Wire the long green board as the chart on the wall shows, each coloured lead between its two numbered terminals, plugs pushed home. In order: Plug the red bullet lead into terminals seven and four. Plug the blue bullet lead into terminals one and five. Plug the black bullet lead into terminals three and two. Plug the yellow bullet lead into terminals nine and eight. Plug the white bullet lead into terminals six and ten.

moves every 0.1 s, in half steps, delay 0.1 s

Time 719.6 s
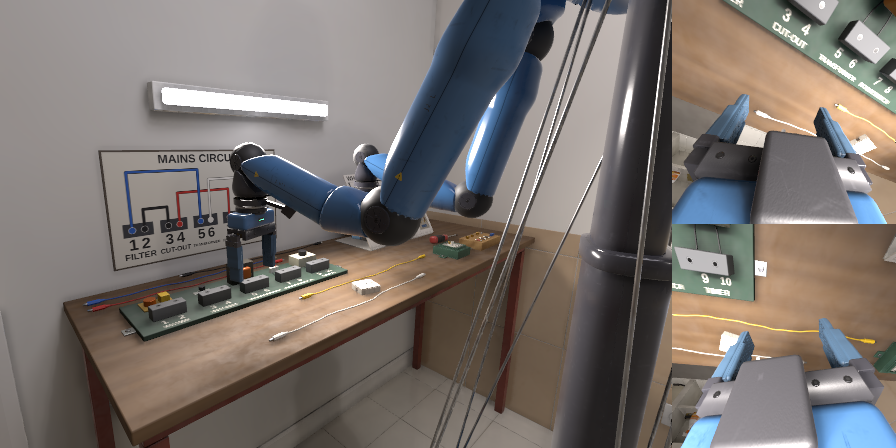C513 R525574515500600500546500589094e589539474 L459574430500600500546500589094e525533387

hold
B502502499
B506506496
B511513491
B517519487
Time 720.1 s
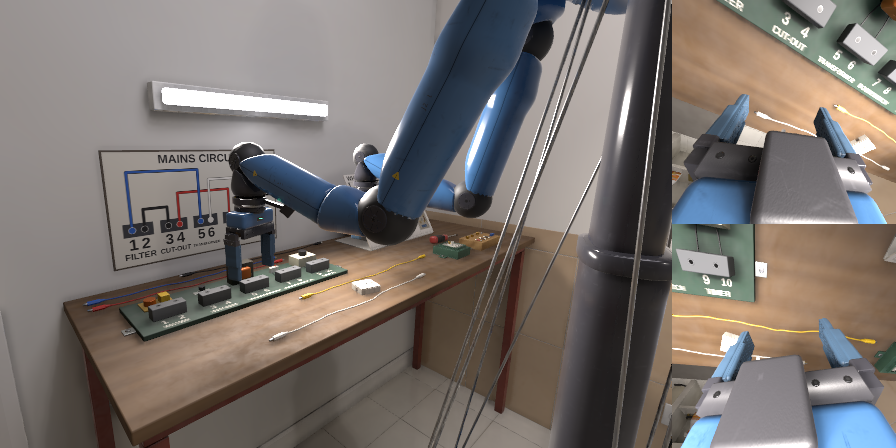C513 R523574515500600500547500588094e586539472 L457574431500600500547500588094e521533387

B522524483
B527529480
B530533478
R498500500 B532535476
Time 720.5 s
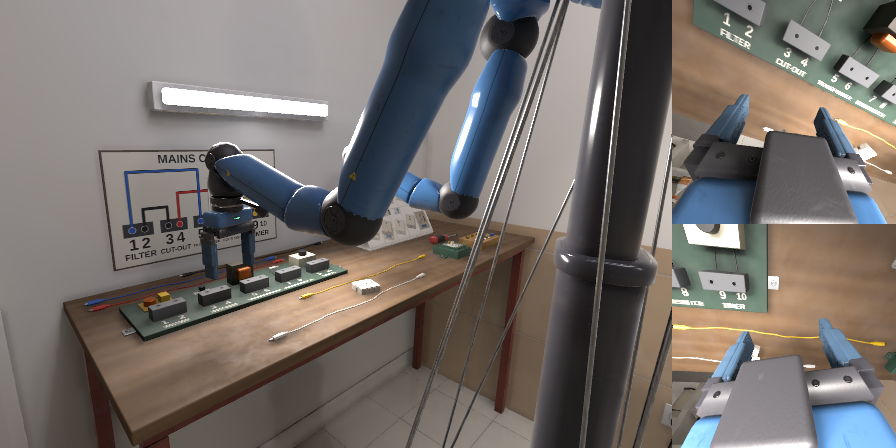C513 R513574513500600500553500585094e574539467 L442574434500600500553500585094e504533386

B534536474
B535537474
B534537474
B532535475
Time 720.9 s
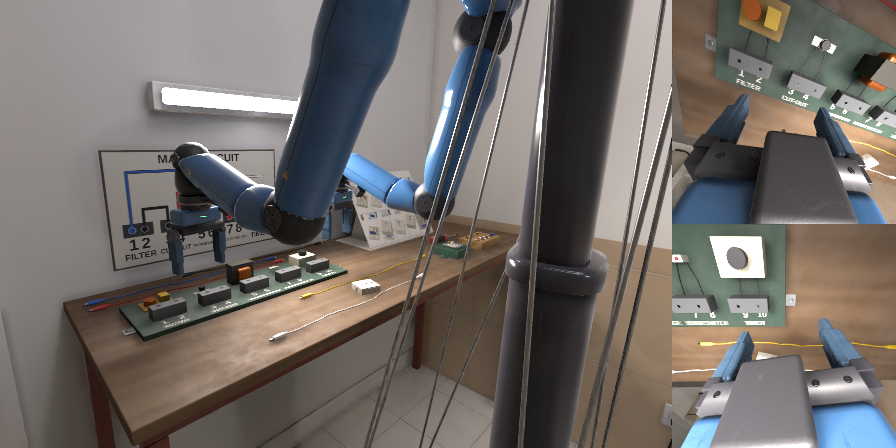C513 R501574513500600500559500581094e558539462 L423574439500600500559500581094e481533387

B530532477
B527529480
B523525483
B518520486
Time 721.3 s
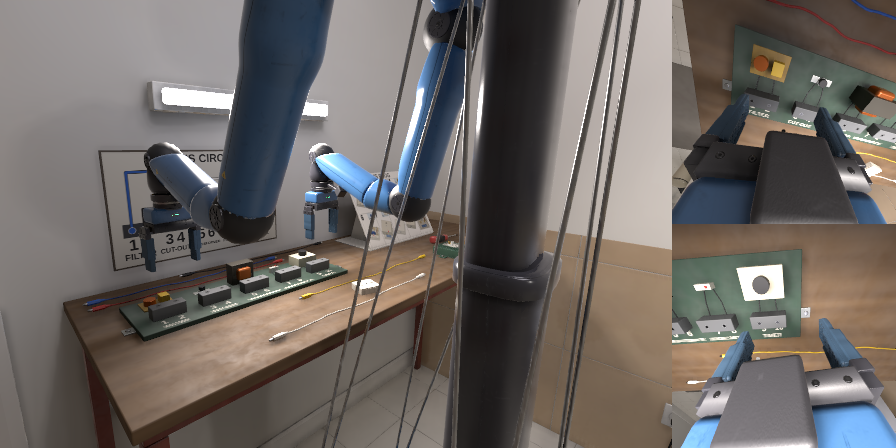C513 R490574513500600500564500577094e545539458 L408574444500600500564500577094e463533388

B512514490
B507507495
hold
hold
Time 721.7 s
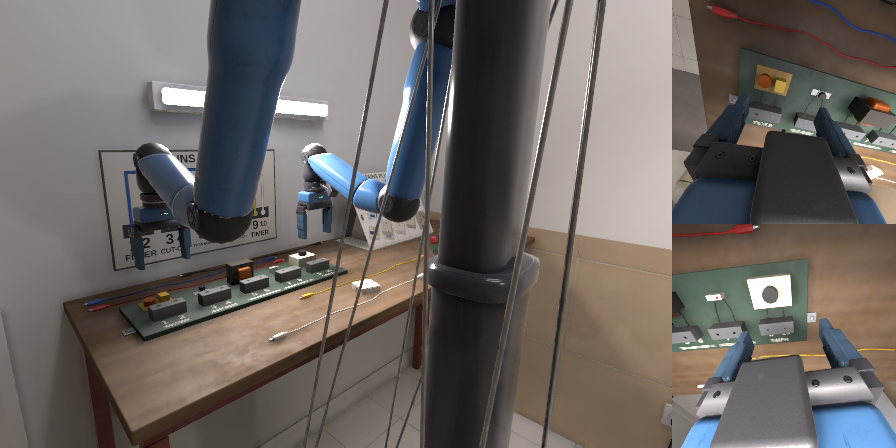C513 R487574513500600500566500575094e540539458 L404574446500600500566500575094e458533389

hold
hold
hold
hold
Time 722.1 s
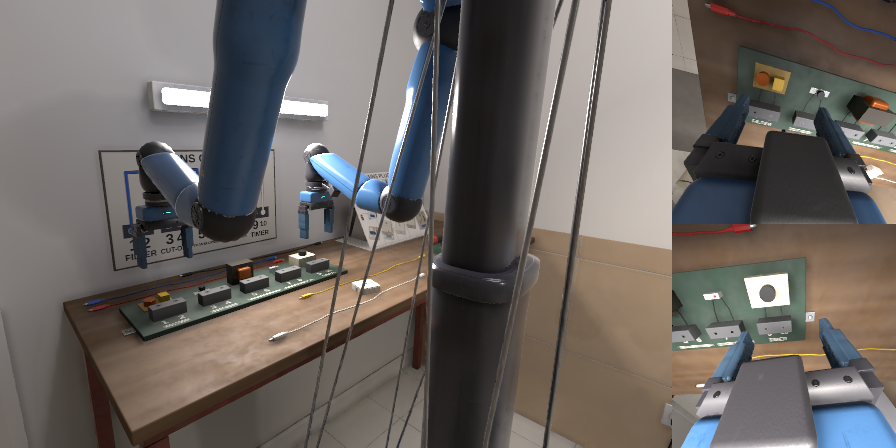C513 R488574513500600500566500575094e541539458 L405574446500600500566500575094e458533389

hold
hold
hold
R493504507502492498460 L494502501496508500460
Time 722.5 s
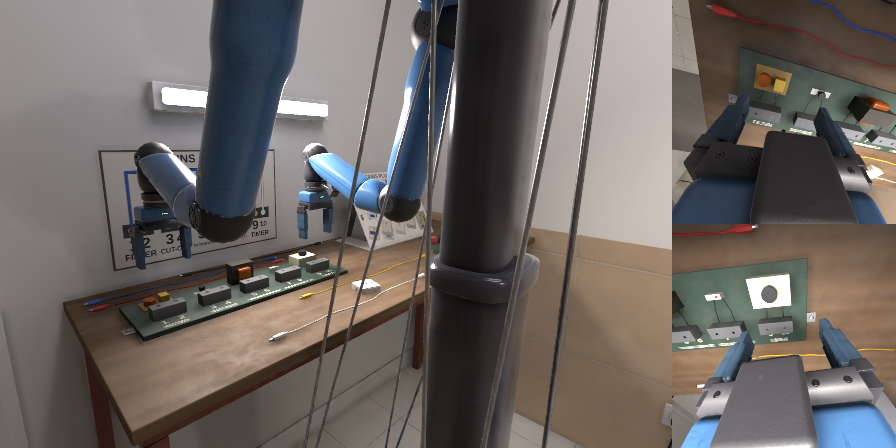C513 R488574513500600500566500575094e541539458 L405574446500600500566500575094e458533389

R484510516503484494460 L484506500490516501460
R474512523507478489460 L476508499486522502460
R469514528506474485460 L472510499484528502500
R471514525506472485460 L472508499482530502460
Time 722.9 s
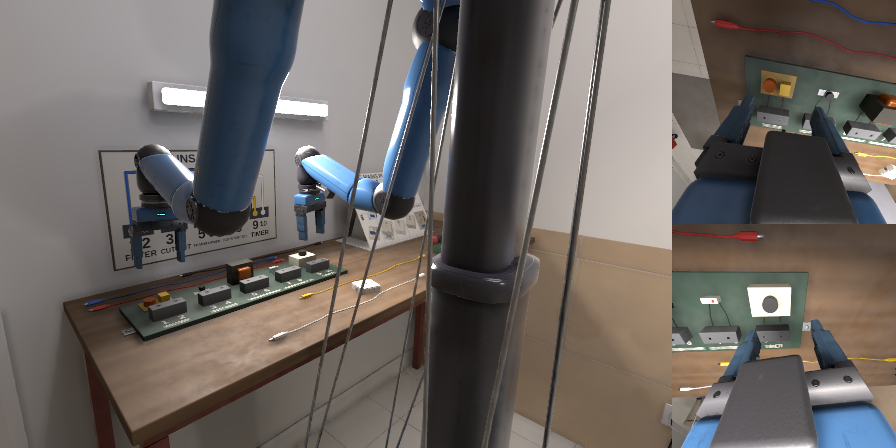C513 R483577518508600504552492585059e535537462 L400576446498600490577507563067e455530393

R472510523506472485471 L472504497482530500463
R474506521506472483500 L473500495482530500500
R476502519506472483500 L475498493480530502500
R477500515504472481500 L475496495480530502500
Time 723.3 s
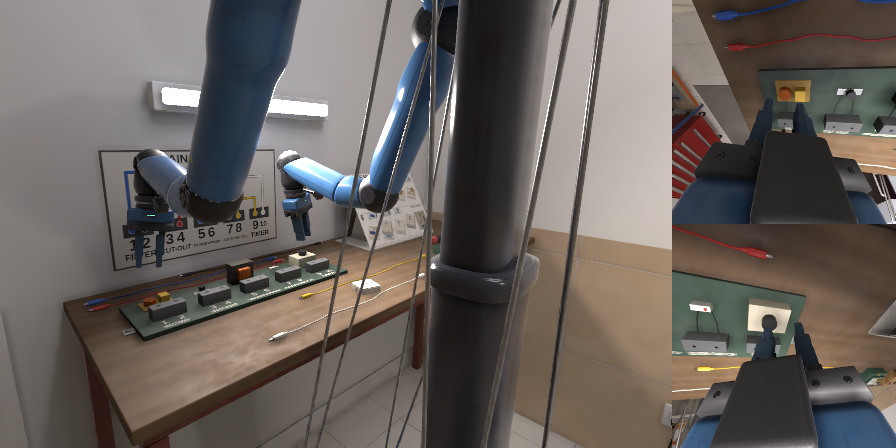C513 R477579523518598512531483593030e527534466 L394577445494597477590515542030e450526399

R477500513504474481500 L475494495480530500500
R477496513502474482500 L477492492480530500500
R479494510502472480500 L477490492482530500500
R481492508502474480500 L477488492482530500500
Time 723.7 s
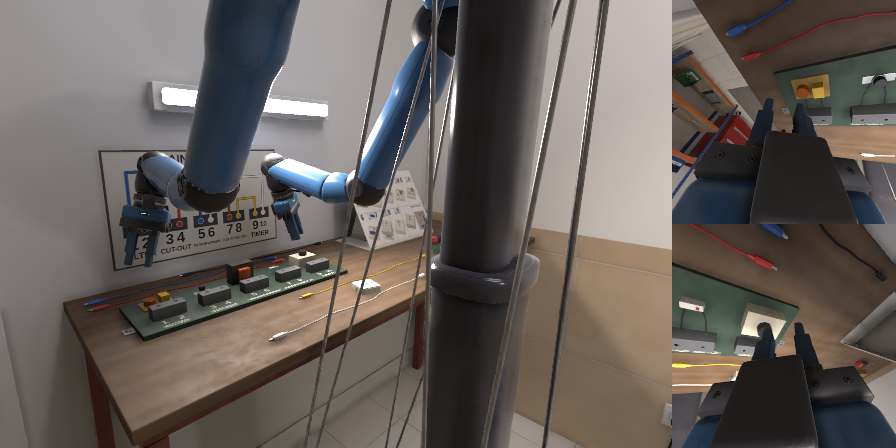C513 R472578525529594517511479597030e521531468 L389575444489593466596519520030e448524403

R481490506502474480500 L477486492480530500500
R482488504502474480500 L477486492480530500500
R482488504500474480500 L477486492480530500500
R482486504500474480500 L477486492480528500500
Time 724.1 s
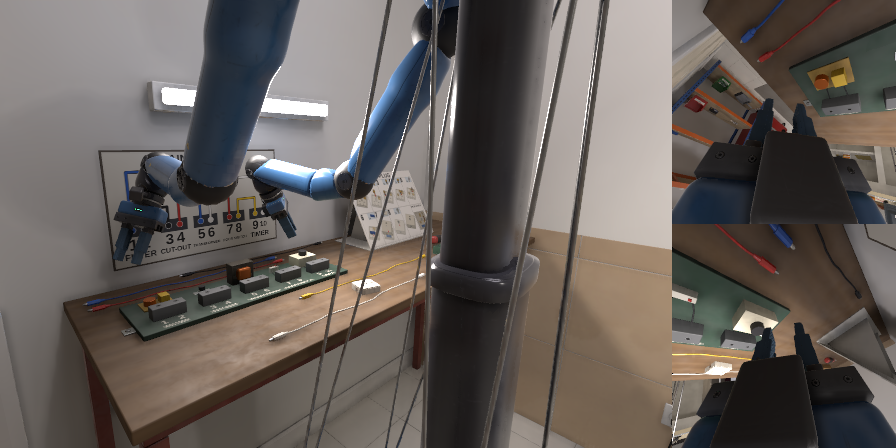C513 R468576527540588526484478596030e512527469 L383572442478586454598519491030e447521407

R482484502500474480500 L477484492480528500500
R484484500500474478500 L477486492480530498500
R484484500500474478500 L477486492480530498500
R484482500500474478500 L477486494480530500500
